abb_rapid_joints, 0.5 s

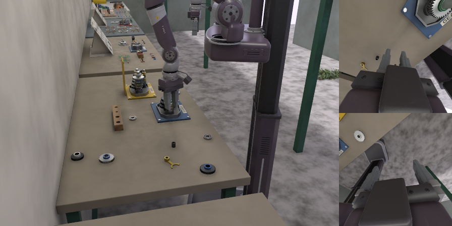R joints 54 26 0 132 1 22 -55, 240 -434 311, 0 1 -100, 0 -100 -1, 94. L joints 12 39 40 118 -3 -17 -51, 270 231 126, -1 -2 -100, -66 -75 2, 29. Torso joints 927. Base. Camera 61 1400 648, 17 -89 -43, -98 -18 -1
T_ROB_R: MoveAbsJ [54.1,25.6,-0.2,132.4,0.8,22.4,-54.8], vmax, fine, tool0;
T_ROB_R: g_MoveTo 94.0;
T_ROB_L: MoveAbsJ [12.5,39.3,40.1,117.9,-3.1,-16.7,-51.0], vmax, fine, tool0;
T_ROB_L: g_MoveTo 28.7;
Set_torso [926.9];
Set_base [0.0,0.0,0.0];

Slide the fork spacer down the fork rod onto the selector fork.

T_ROB_R: MoveAbsJ [54.0,25.6,-0.2,132.4,0.6,22.3,-54.6], vmax, fine, tool0;
T_ROB_L: MoveAbsJ [39.2,50.2,40.0,105.8,-0.4,-15.2,-63.6], vmax, fine, tool0;
